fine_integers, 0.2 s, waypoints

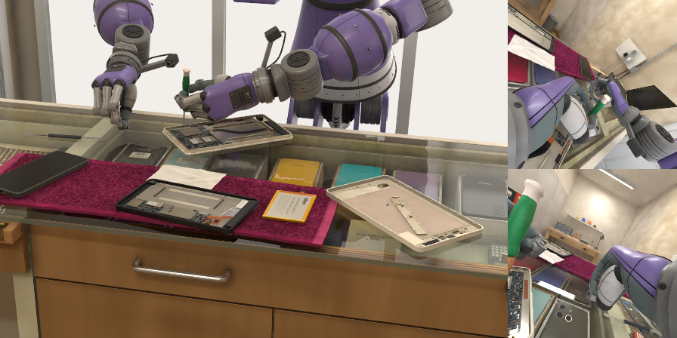R 690 -307 32, 55 16 -82, 83 -5 55, 0, tips 17 40 106, 19 53 108, 7 44 71, -10 41 63. L 592 -221 77, -37 -91 -19, -92 33 22, 2, tips 18 -34 106, 19 -57 108, 6 -45 65, -10 -43 57. Camera 1964 187 538, -90 -18 -39, -20 98 2
68979,-30704,3150,19431,19424,7519,0,1715,4036,10578,1903,5254,10763,671,4355,7086,-989,4102,6294,59151,-22103,7725,11800,-13772,6878,202,1777,-3372,10644,1879,-5690,10794,642,-4458,6489,-977,-4279,5735

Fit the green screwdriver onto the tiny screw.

68975,-30711,3149,19430,19423,7515,0,1728,4173,10579,1904,5118,10683,665,4366,7110,-988,4100,6303,59255,-22104,7898,11806,-13770,6876,12,1792,-3603,10522,1944,-5286,10596,643,-4458,6501,-974,-4277,5743
